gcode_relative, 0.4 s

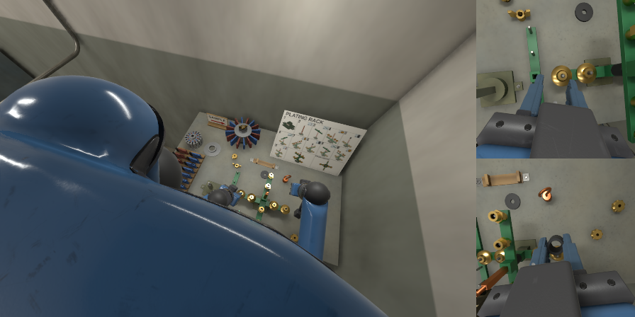R 416 -58 1041, 33 11 -94, 35 -93 1, 25. L 271 179 970, 49 -1 -87, -1 -100 0, 40. Base. Camera 84 37 1752, 39 27 -88, 56 -83 0

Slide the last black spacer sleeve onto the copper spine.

T1 G91 G1 X-56.4 Y63.0 Z45.9 A-0.1 B-0.4 C5.7 S15.6
T2 G91 G1 X1.6 Y34.8 Z-41.7 A0.0 B-2.7 C12.4 S39.6
